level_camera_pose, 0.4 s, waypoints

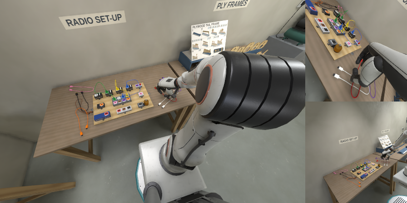R 85 622 512, -1 100 9, -74 -7 67, 8, tips 24 46 155, 25 88 156, 9 61 105, -14 57 94, -30 55 85. Base. Camera 715, 0 81 59, 100 0 0
R521655378499600509426493567008t500500500i500500500m500500500r500500500l500500500 B500500500

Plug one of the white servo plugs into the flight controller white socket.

R523668378498600497427501568008t500500499i500500501r500501499l500500499
